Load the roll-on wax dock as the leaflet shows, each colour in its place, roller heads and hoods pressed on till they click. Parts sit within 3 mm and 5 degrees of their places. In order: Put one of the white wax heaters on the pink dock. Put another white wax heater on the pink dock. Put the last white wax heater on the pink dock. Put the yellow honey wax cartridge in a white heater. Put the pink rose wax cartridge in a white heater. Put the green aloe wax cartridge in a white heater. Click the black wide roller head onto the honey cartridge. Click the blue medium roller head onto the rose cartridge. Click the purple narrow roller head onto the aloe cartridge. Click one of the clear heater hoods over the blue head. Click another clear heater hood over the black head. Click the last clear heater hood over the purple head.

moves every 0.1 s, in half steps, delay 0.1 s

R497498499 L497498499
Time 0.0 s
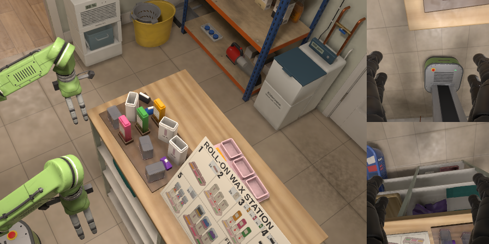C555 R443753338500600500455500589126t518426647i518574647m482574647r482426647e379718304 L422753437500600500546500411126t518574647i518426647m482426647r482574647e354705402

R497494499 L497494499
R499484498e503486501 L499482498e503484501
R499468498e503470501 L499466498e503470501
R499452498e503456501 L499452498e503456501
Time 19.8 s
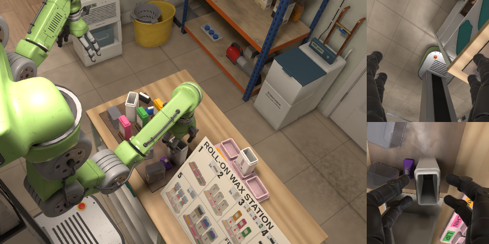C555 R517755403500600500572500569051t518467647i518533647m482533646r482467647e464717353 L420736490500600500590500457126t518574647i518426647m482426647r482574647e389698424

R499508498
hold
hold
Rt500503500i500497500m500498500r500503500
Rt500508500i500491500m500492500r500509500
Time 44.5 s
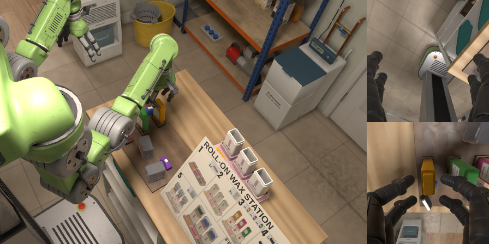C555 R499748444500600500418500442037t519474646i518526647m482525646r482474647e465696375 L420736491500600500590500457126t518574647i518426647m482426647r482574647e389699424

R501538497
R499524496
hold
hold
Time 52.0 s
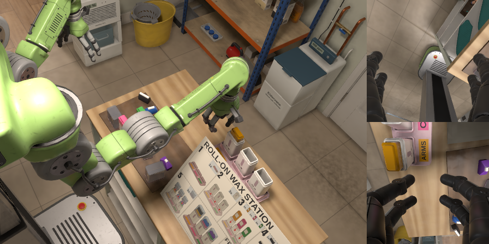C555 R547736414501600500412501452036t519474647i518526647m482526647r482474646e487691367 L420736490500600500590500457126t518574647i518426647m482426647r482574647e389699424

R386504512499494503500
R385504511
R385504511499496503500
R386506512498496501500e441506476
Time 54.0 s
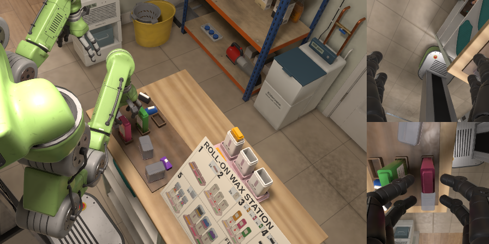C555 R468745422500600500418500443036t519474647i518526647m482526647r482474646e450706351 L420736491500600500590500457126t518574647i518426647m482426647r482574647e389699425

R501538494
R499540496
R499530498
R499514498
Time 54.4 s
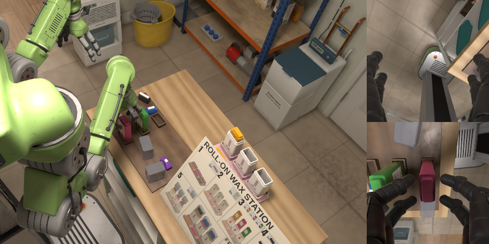C555 R468752422500600500418500443036t519474647i518526647m482526647r482474646e450710350 L420736491500600500590500457126t518574647i518426647m482426647r482574647e389699425

hold
hold
Rt500506500i500495500m500494500r500505500
Rt500512500i500489500m500488500r500511500
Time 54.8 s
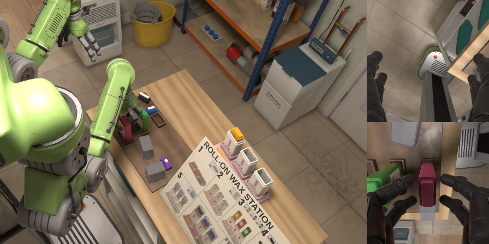C555 R468754422500600500418500443036t519474647i518526647m482526647r482474646e449711350 L420736491500600500590500457126t518574647i518426647m482426647r482574647e389699425

Rt500512500i500488500m500488500r500512500
Rt500506500i500495500m500494500r500505500
Rt500507497i500491497m500490496r500508497
Rt500520490i500472486m500472485r500526487
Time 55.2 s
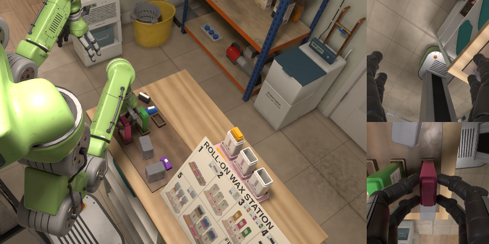C555 R468754422500600500418500443022t519482648i518520648m482519648r482481647e450711350 L420736491500600500590500457126t518574647i518426647m482426647r482574647e389699425

Rt500530483i500459475m500459474r500540476
Rt500533480i500455470m500456470r500544471
R499490498i500455470m500456470
R499472498t499533480
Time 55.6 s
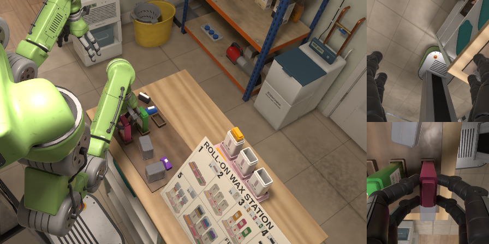C555 R468754422500600500418500443018t519484646i518518646m482517646r482483646e449712350 L420736491500600500590500457126t518574647i518426647m482426647r482574647e389699425

R498452494504498499500m500455470
R496438483511498498500
R495426477517500496500
R495418477518500495500
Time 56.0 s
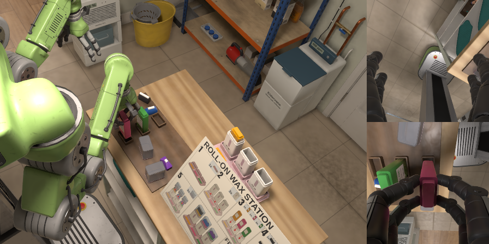C555 R468744421501600505419504442018t518484646i518518646m482517646r482483646e449708348 L420736491500600500590500457126t518574647i518426647m482426647r482574647e389699425

R505416478517500493500
R517420479517502493500
R536428481514502493500
R553440482512502492500e503492498 Le500498500
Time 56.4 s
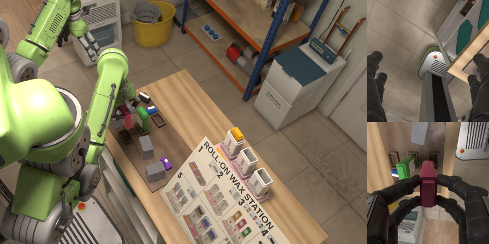C555 R470728417506598519419515444018t518484646i518518646m482517646r482483646e447704341 L420736490500600500590500457126t518574647i518426647m482426647r482574647e389699425

R573454483509504492500
R591466486503506491500
R605476489499506491500e526488533 Le500498500
R613484490494506494500e540488543
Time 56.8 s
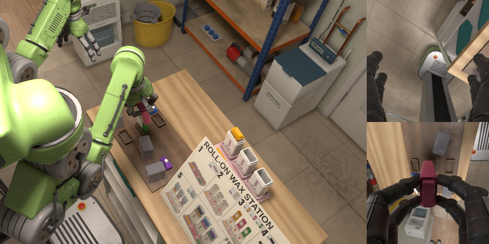C555 R486719414511597523418522447018t518485646i518518646m482517646r482483646e449702342 L420736491500600500590500457126t518574647i518426647m482426647r482574647e389699425

R616488491491504497500e552482550
R617490488488504500500
R615490486488506500500
R615488486488506503500
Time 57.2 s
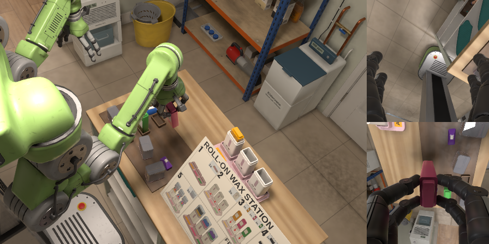C555 R510717413512598516417519448018t518485646i518518646m482517646r482483646e459698352 L420736491500600500590500457126t518574647i518426647m482426647r482574647e389699424

R614488485487504506500
R616488484487504509500
R617490481488504510500
R616490476488504510500
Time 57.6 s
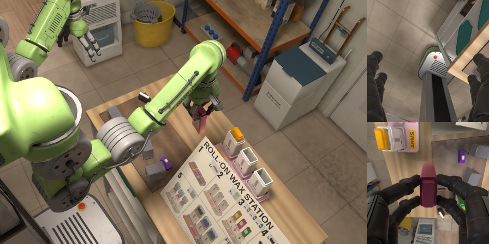C555 R534715410506600506414508450018t518485646i518518646m482517646r482483646e474687360 L420736491500600500590500457126t518574647i518426647m482426647r482574647e389699424

R612490470491504508500
R609490462496504505500e580452509 Le501502502
R606494454500504500500
R605500448501506497500
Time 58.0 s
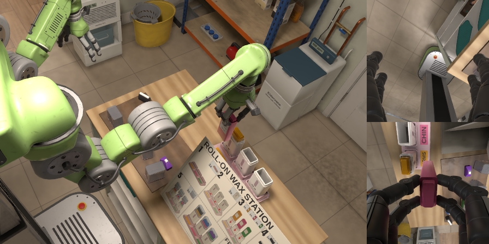C555 R558714403499600500413499451018t518485646i518518646m482517646r482483646e493676365 L420736491500600500590500457126t518574647i518426647m482426647r482574647e389699424

R594512450
R581522456501504497500
R556532468t500532481i500454469
R531534482
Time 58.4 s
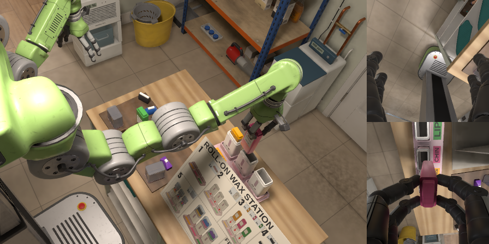C555 R576717394498600500411499454018t518485646i518518646m482517646r482483646e507672364 L420736490500600500590500457126t518574647i518426647m482426647r482574647e389699424

R510526493
hold
R496500501
R497498499501500497500
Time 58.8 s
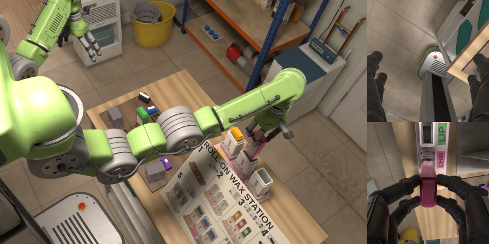C555 R579722392499600500411500454018t519484646i518518646m482517646r482483646e510675363 L420736490500600500590500457126t518574647i518426647m482426647r482574647e389699424

hold
hold
R497506499498496501500
R497514499498494501500
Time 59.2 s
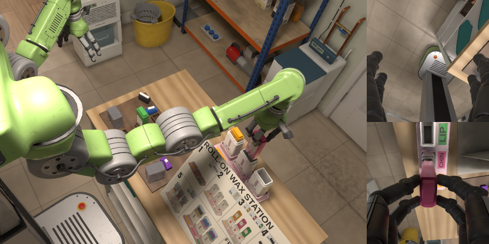C555 R580722392500600500411500454018t519484646i518518646m482517646r482483646e510676363 L420736490500600500590500457126t518574647i518426647m482426647r482574647e389699424

R497522499
R497528499
R497538499
R497550499
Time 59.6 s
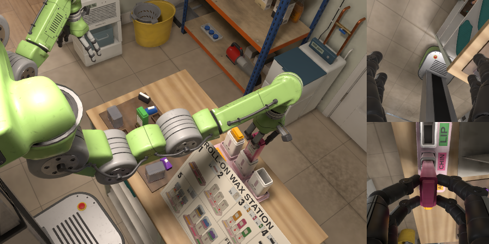C555 R580727392500600499412499452018t519484646i518518646m482517646r482483646e510678363 L420736490500600500590500457126t518574647i518426647m482426647r482574647e389699424

R497558499
R499560498
R499558498
R497556499
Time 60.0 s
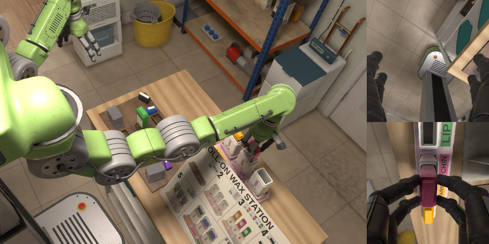C555 R580740393499600499412499452018t519484646i518518646m482517646r482483646e509684363 L420736490500600500590500457126t518574647i518426647m482426647r482574647e389699424

R497548499
R496536498
R496516498
R497504499
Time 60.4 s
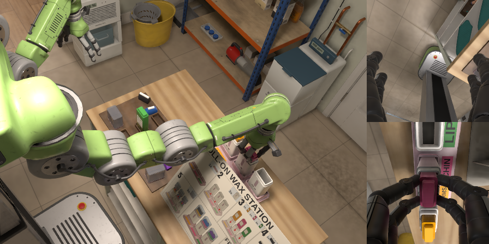C555 R580749392500600499412499452018t519485646i518518646m482517646r482483646e509689362 L420736490500600500590500457126t518574647i518426647m482426647r482574647e389699424

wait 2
Rt500525487i500463479m500464480r500534481
Rt500509496i500486495m500486495r500513495
Rt500499500i500500501m500500501r500500501
Rt500499500i500501500m500501500r500499500
Rt500499500i500501500m500501500r500499500
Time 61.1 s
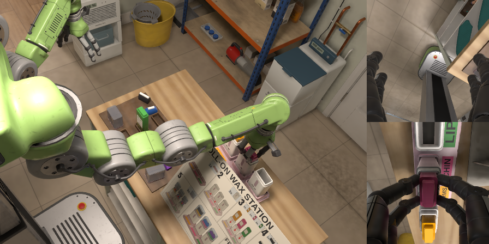C555 R580749393500600500412500452022t519483646i518520647m482519647r482481646e509690362 L420736490500600500590500457126t518574647i518426647m482426647r482574647e389699424

Rt500498499i500501499m500501499r500498499
Rt500494500i500505500m500505500r500495500
Rt500493500i500506500m500506500r500493500
Ri500505500m500506500r500495501
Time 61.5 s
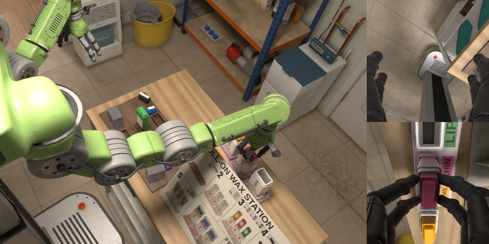C555 R580749393500600500412499452029t519478646i518523647m482522647r482478646e509690362 L420736490500600500590500457126t518574647i518426647m482426647r482574647e389699424

Ri500501500m500503500r500498501
R496494498m500500499
R496480498m500499500
R499462498
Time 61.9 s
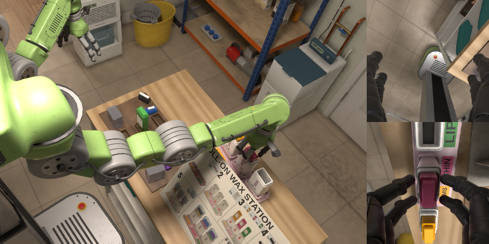C555 R579749393500600500412500452035t519475646i518526647m482525646r482475647e508690362 L420736490500600500590500457126t518574647i518426647m482426647r482574647e389699424

R499438498
R497420499i500501500m500501500r500499500
R497400499
R497388499
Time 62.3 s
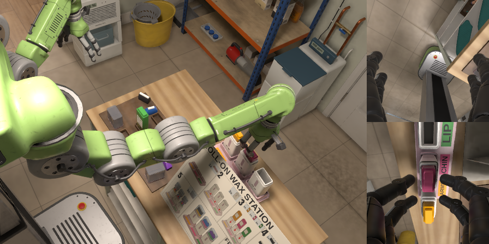C555 R580736392500600500412500452035t519474646i518526647m482525647r482475647e509685362 L420736490500600500590500457126t518574647i518426647m482426647r482574647e389699424

R494384499
R489392502
R477410508498498501500
R460432516
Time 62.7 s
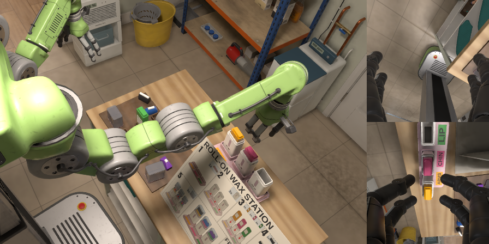C555 R579713393501600500412500452036t519474646i518526647m482526647r482474647e510672363 L420736490500600500590500457126t518574647i518426647m482426647r482574647e389699424

R440458522
R423480529498498501500
R407504537499496503500
R396522542501496502500
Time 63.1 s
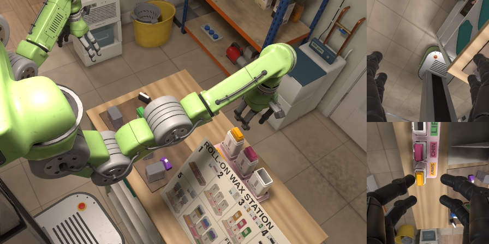C555 R566706398501600499413501451036t519474646i518526647m482526647r482474647e502668364 L420736490500600500590500457126t518574647i518426647m482426647r482574647e389699424

R393534544502496499500
R392540542503496498500
R392540542505496497500
R392542542507496496500
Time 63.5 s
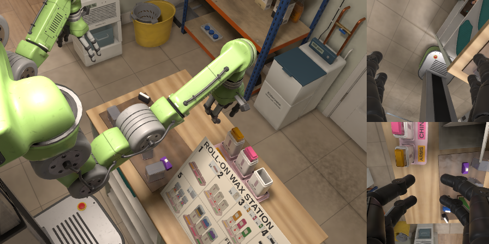C555 R545713407503600502414504448036t519474646i518526647m482526647r482474647e486677364 L420736491500600500590500457126t518574647i518426647m482426647r482574647e389699424

R394542543
R394542543501496502500
R394542543
R393542544499496506500
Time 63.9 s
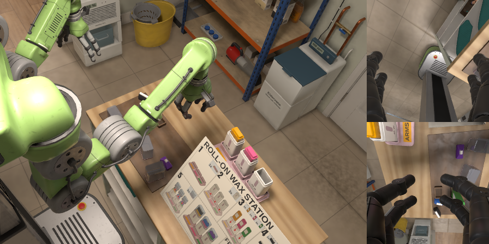C555 R523721416505600505416507446036t519474646i518526647m482526647r482474647e472688362 L420736490500600500590500457126t518574647i518426647m482426647r482574647e389699424

R394542543496496508500
R395542545494496509500
R399546542494496506500
R402550540496496505500
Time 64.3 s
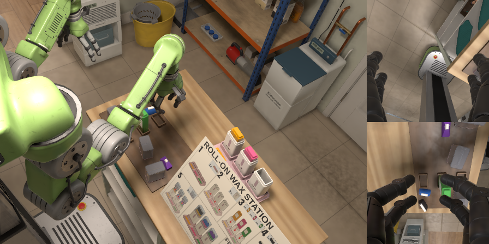C555 R502729425502600501417502444036t519474646i518526647m482526647r482474647e464694363 L420736491500600500590500457126t518574647i518426647m482426647r482574647e389699424

R414558533e473534506
R429560527501498502500e476532499
R455554515
R478540507
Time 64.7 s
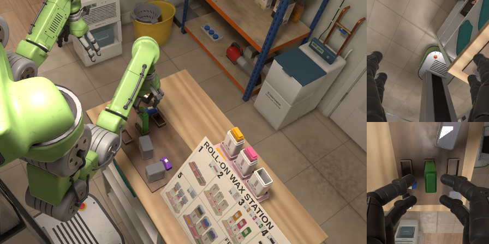C555 R485741432501600500418500442036t519474646i518526647m482526647r482474647e458700364 L420736491500600500590500457126t518574647i518426647m482426647r482574647e389699425

R493522500
hold
hold
hold
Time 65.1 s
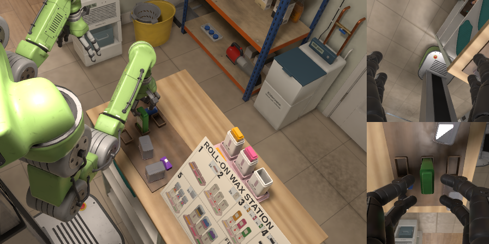C555 R483746433500600500418500442036t519474646i518526647m482526647r482474647e457704363 L420736491500600500590500457126t518574647i518426647m482426647r482574647e389699425

R501516497
R501534497500498500500
R501542497
R501536497
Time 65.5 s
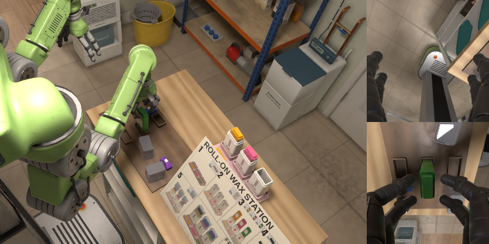C555 R483750433500600500419500442036t519474646i518526647m482526647r482474647e457706363 L420736491500600500590500457126t518574647i518426647m482426647r482574647e389699425

R501522497
hold
hold
R498500497
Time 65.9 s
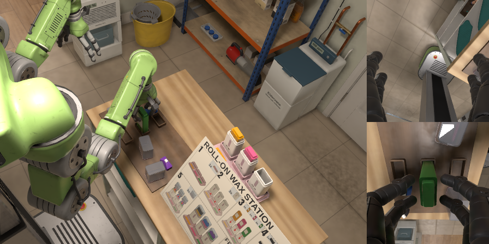C555 R484754433500600500419500442036t519474646i518526647m482526647r482474647e456709363 L420736491500600500590500457126t518574647i518426647m482426647r482574647e389699425

Rt500502500i500497500m500497500r500504499
Rt500508500i500491500m500492500r500509499
Rt500511500i500488500m500488500r500513500
Rt500503500i500495499m500495499r500504499
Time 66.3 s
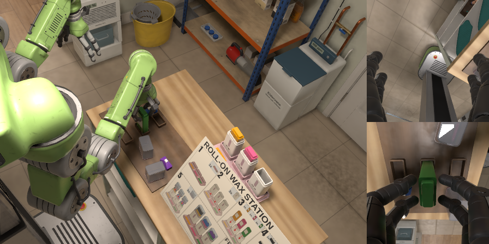C555 R484754433500600500419500442027t519479646i518522647m482522647r482479646e456709363 L420736491500600500590500457126t518574647i518426647m482426647r482574647e389699425

Rt500513495i500480492m500480492r500520492
Rt500525487i500464479m500464480r500536479
R501496497t500532481i500456471m500456471r500544470
R501480497m500457472r500543471
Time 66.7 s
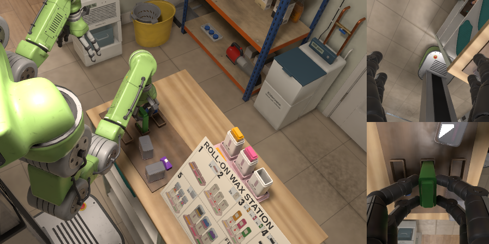C555 R484754433500600500419500442019t519483646i518517646m482517646r482483646e456709363 L420736491500600500590500457126t518574647i518426647m482426647r482574647e389699425

R502460496t500530483r500543472
R517442496
R536432496500502500500
R565430493
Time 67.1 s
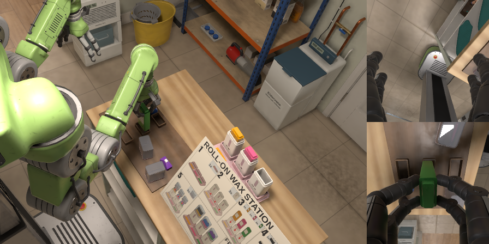C555 R486746432500600500419500442018t519484645i518518646m482517646r482483645e457705363 L420736491500600500590500457126t518574647i518426647m482426647r482574647e389699425

R589440487500502500500
R605450481500504500500
R611458475
R612462470500504500500
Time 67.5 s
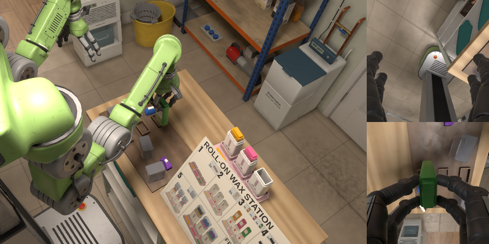C555 R504734430499600500417500444018t519484645i518518646m482517646r482483645e464696367 L420736491500600500590500457126t518574647i518426647m482426647r482574647e389699425

R610466466499504498500e553454508 Le501502502
R606466461501504497500
R606466457501504497500
R604468451501504497500
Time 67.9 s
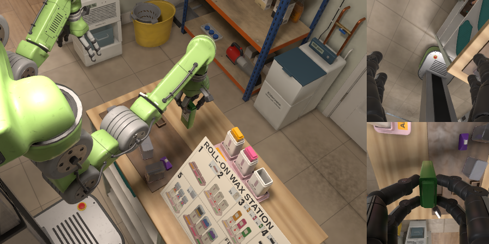C555 R527728424499600500416499446018t519484645i518518646m482517646r482483645e476687369 L420736491500600500590500457126t518574647i518426647m482426647r482574647e389699425

R602466448501504497500
R599466443502504499500
R595466437502504499500
R592466432499504498500
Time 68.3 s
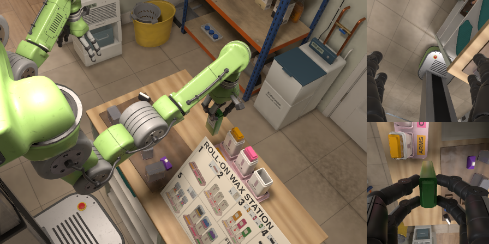C555 R549721413499600500414499448018t519484645i518518646m482517646r482483645e488680368 L420736491500600500590500457126t518574647i518426647m482426647r482574647e389700425

R589466427499504498500
R585466425501504497500
R583466422501504497500
R579470417501504497500
